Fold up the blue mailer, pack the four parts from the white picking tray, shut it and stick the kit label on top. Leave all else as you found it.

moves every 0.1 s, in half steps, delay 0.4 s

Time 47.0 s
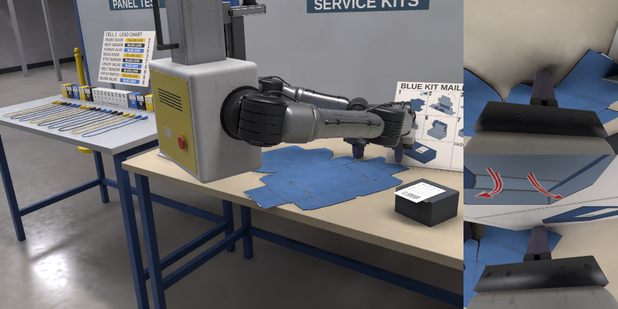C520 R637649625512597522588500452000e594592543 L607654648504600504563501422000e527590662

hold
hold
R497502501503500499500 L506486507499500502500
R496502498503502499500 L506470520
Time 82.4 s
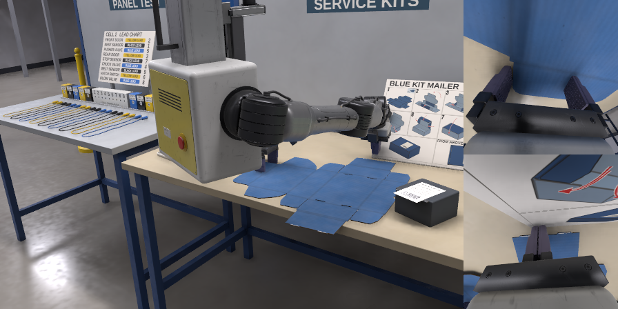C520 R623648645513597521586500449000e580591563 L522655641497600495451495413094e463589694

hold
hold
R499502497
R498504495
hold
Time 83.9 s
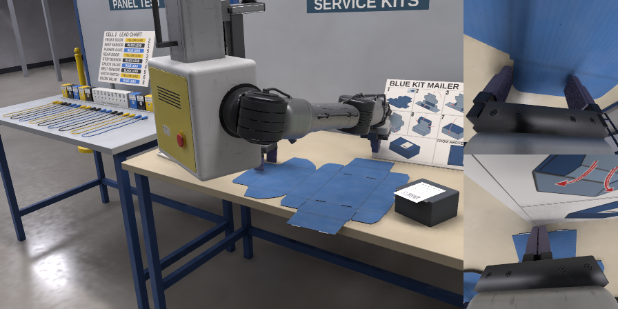C520 R622645644513597521586500449000e581589562 L521652640497600495451494413094e463586694

R500468500e500468500 L500468500e500468500
R500470500e501470498 L502472501e500470500
R500470500e501470498 L500472500e500470500
R500472500e498472499 L500472500e500470500
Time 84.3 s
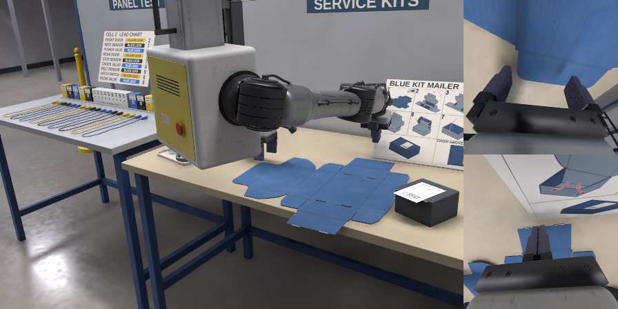C520 R622636644513597521586500449000e581580562 L521643640497600495451494413094e463578695

R500472500e498472499 L500472500e500470500
R500470500e498470499 L500468500e500470500
R500470500e500468500 L500468500e500468500
R500472500e500470500 L500472500e500470500
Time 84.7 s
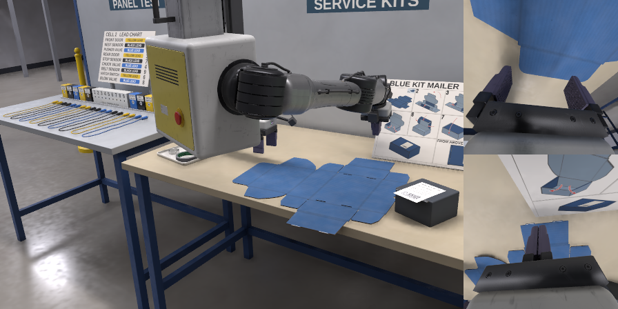C520 R622629644513597521586500449000e581573562 L521636640497600495451494413094e463571695

R500472500e500472500 L500472500e500472500
R500474500e498472499 L500474500e500474500
R500482500e495476502 L500482500e501476498
Re493488501 L500494500
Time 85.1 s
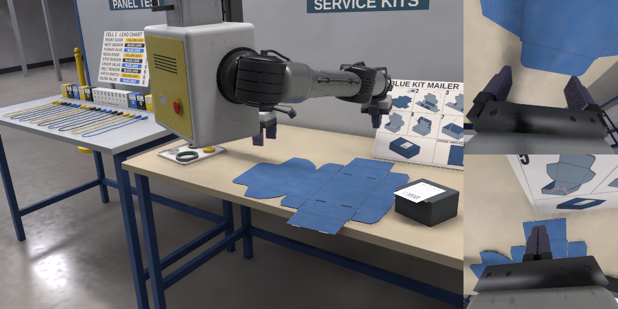C520 R622623644513597521586500449000e581567562 L521629640497600495451494413094e463565695

hold
R498502499500500500500
R500500500
hold
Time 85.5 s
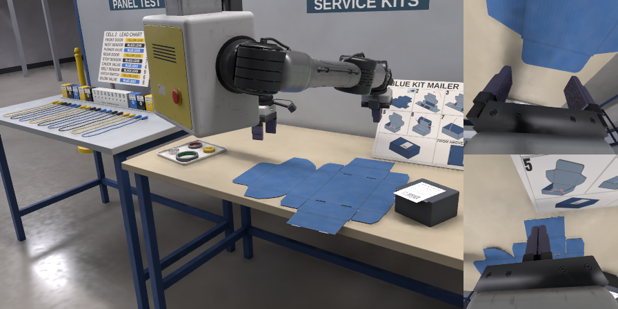C520 R622618644513597521586500449000e581561562 L522625640497600495451494413094e463559694

B500500502
B498499510
B497499521
B495498533
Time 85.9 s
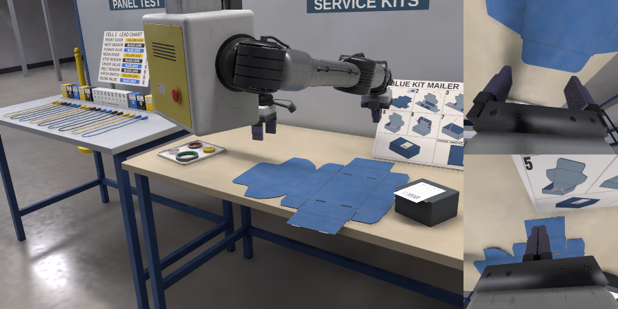C520 R622618644513597521586500449000e580561562 L521625640497600495451494413094e463558694

B494498543
B492498552
B490497560
B489497567
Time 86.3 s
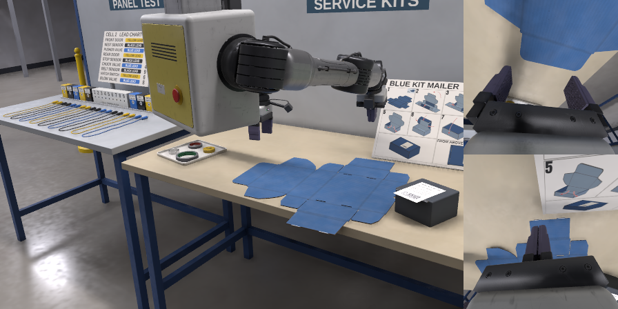C520 R617618650512597522588500453000e579561565 L517625641497600495454494411094e458558693

B488498572
B488498576
B487499578
B487500578
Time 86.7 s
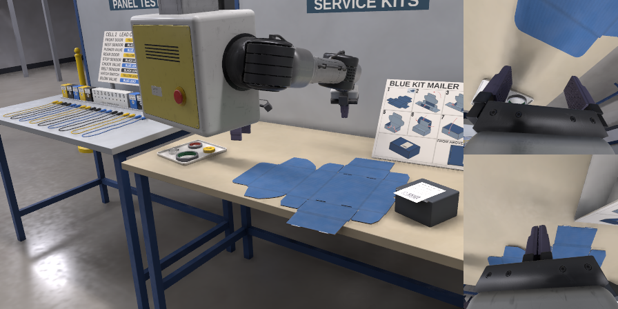C520 R595618669508597523595500469000e573561578 L498625644498600494470494405094e433558686

B487500575
B488501572
B489502568
B491502562
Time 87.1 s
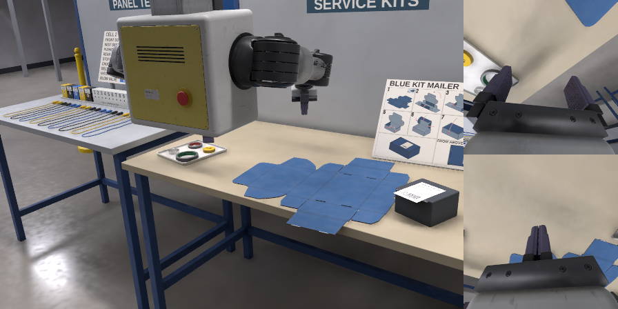C520 R559618690502597524600500491000e558561596 L470625642500600494493494400094e398558669

B492502554
B493502544
B495502535
B497502524
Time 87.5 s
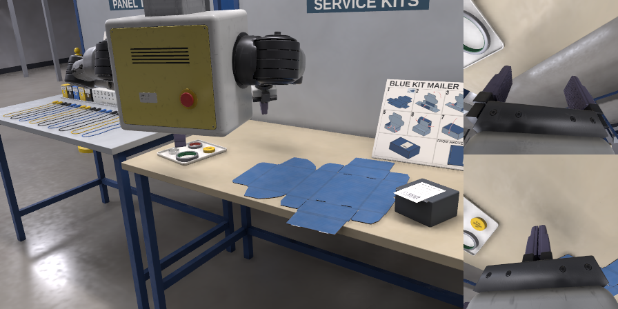C520 R521618701497597524599500513000e540561609 L444625636501600494514494401094e368558646

B498501513
hold
hold
hold
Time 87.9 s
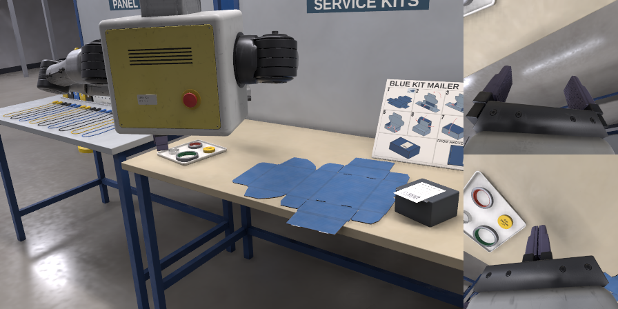C520 R497619704494597524597500526000e527561617 L429625630502600494527494404094e351558628

hold
hold
hold
hold
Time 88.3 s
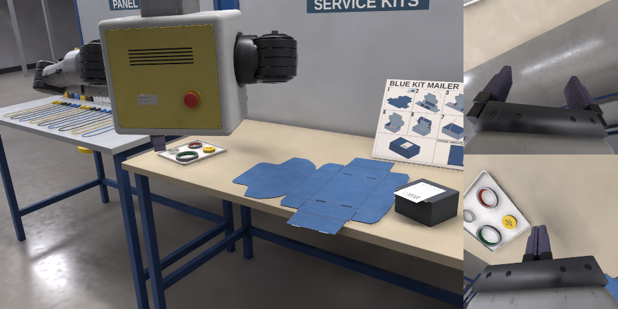C520 R495618705494597524596500527000e525561618 L428625629502600494528494404094e348558625

hold
R522502486498496499500 L514502493500496500494
R548506467496490498500 L533504486500490500483
R580512448495484496500 L556506477502484501500
R599514435494478495500 L571506473502480501470
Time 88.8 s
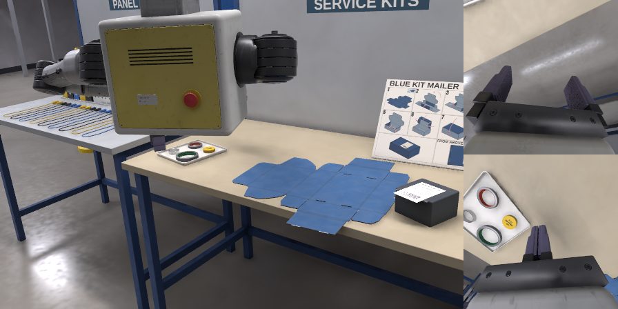C520 R495618705493597524596500527000e525561618 L428625629502600494528494404094e349558625

R607514428494476495500e639504455 L578506467502478501500
R609516424493476497500e628498450 L582508464502476501468
R611516423491476496500 L584508465502474501500
R611516423491476496500 L584508465502474501473
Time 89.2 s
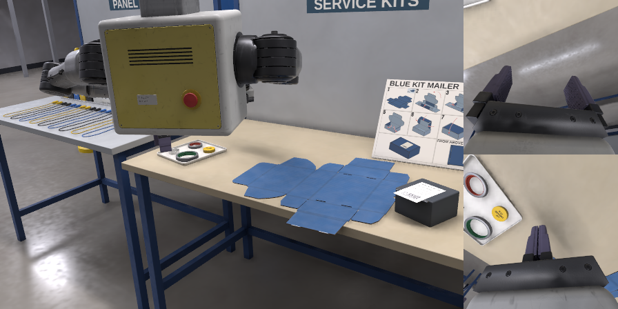C520 R504620698494597521594499533000e542563615 L435626626502600495535495406091e354561629

R609516424492476494500 L584508465502474501500e599534525
R609516424492476494500 L584508463502474501478
R608514426491476496500 L582508464501476503500
R611514425493476497500 L582508464502476501482
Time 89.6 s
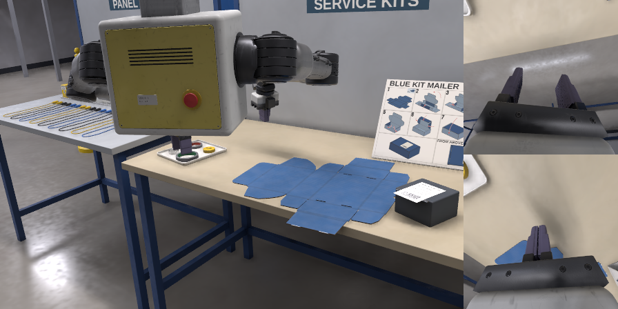C520 R528623682494599516587498550000e569564605 L452627619502600497551496414055e372570638

R608514426494476495500e568486427 L584508465502474501500
R608516426492476494500 L584510465502474501484
R607516428492478494500 L577524466502478501500
R602524430494478495500 L565540472502482501500
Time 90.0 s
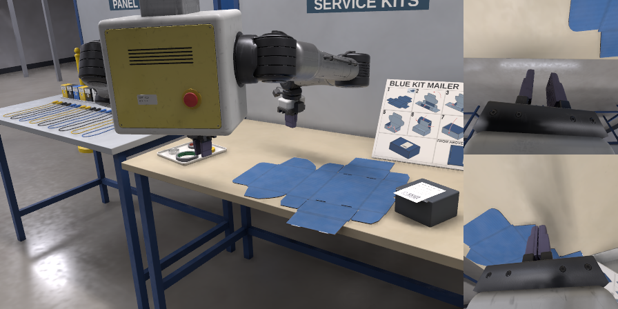C520 R551626666495600509576498565000e588564590 L471629611501600498567498426024e394578642

R577550445495482498500 L539554482500488500500e540530479
R551572464496490498500 L514560493e512524483
R522572486498494499500 L499552502
R506554496 L497534501
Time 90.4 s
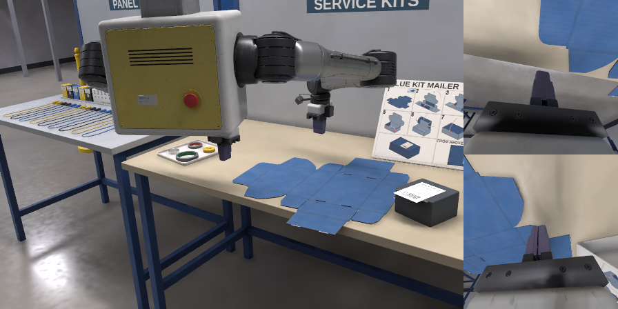C520 R575629650498600503563499577000e602561574 L489632604500600499580500440000e415586639

R500528500 L500516500
R500508500501502498500
L499500502
hold
